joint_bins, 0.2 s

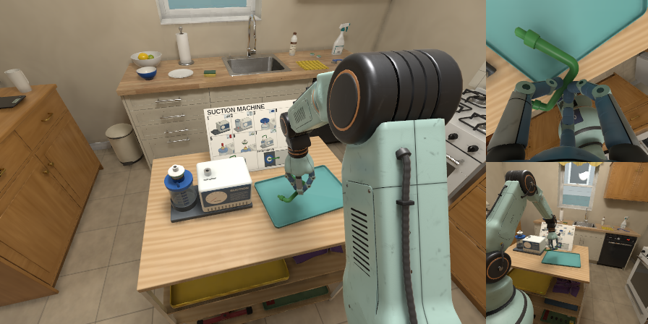R joints 17 27 101 -11 56 146, 428 -179 140, -19 -14 -97, -89 -39 23, 6, tips 0 -16 145, 4 7 143, -6 7 143. Torso joints 305. Base. Camera 48 180 704, 69 -27 -67, -36 -93 0

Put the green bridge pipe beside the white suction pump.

117 129 116 114 146 119 49 128 128 128 128 128 128 128 128 128 128 128 128 128
